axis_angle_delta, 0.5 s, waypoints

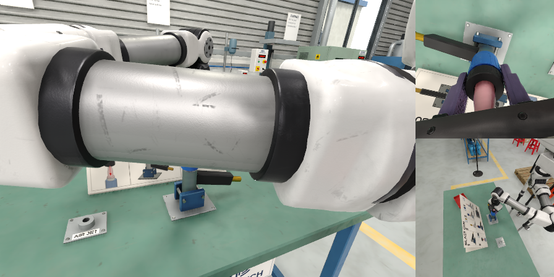R 628 45 165, 0 -1 -100, -36 93 0, 45. Base. Camera 218 242 373, 80 -47 -37, -49 -87 6

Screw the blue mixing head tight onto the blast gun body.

position: -0.1 0.1 0.0; rotation: 0.00 -0.01 -1.00 59.6; gripper: 5.8
